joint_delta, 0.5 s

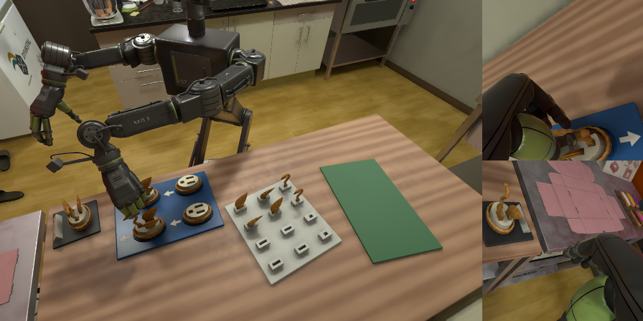R joints 78 57 -52 114 -117 97 -129, 493 -270 197, 1 0 -100, 100 -8 1, 96, tips 15 -12 123, 21 106 124, 4 106 125, -13 107 122, -28 104 102. L joints 99 -5 -100 38 67 -94 95, 655 59 132, 0 0 -100, -58 -81 0, 0, tips 15 -36 124, 16 -57 126, 6 -43 74, -10 -40 66, -22 -39 59. Torso joints 370. Base. Camera 912 444 728, -65 -19 -73, -30 95 2

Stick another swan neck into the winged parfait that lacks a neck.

R499500499500499499500500 L478506529509462496506500t501493499i502509498m500500500r500500499l500500499 T501 B500500500
